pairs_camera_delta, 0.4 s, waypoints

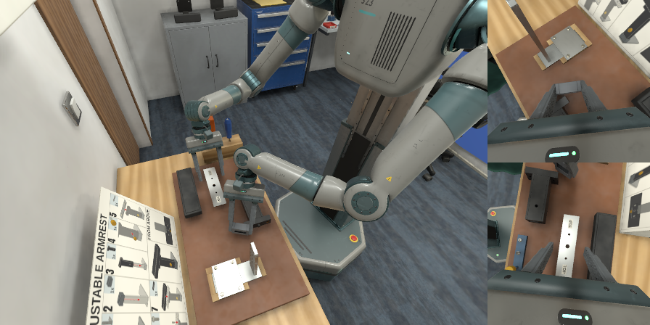R -129 49 931, 12 88 46, -95 24 -21, 78. L -10 226 804, -9 95 31, -99 -12 10, 57. Base. Camera 809, -1 -68 -74

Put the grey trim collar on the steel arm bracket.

R: position x=+0 y=+0 z=+0 rotation rx=+0.1 ry=+0.0 rz=+0.0 | L: position x=+6 y=-39 z=-66 rotation rx=+12.4 ry=-21.6 rz=-2.6 grip=-10
